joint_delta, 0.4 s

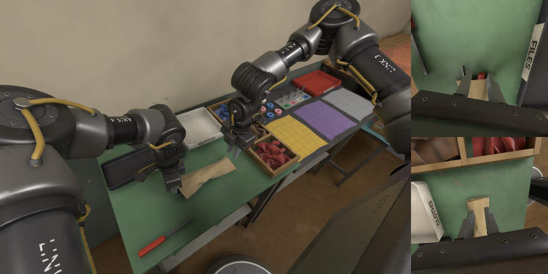R joints 108 23 -119 118 -63 5 91, 453 -174 87, 0 0 -100, -100 -3 0, 22. L joints 102 4 -122 98 -57 8 75, 492 60 34, 0 0 -100, 95 -30 0, 31. Torso joints 754. Base. Camera 198 175 615, 52 -43 -74, -60 -80 5

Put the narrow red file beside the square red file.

R499502499490499503488500 L481497493490506485495500 B500500500
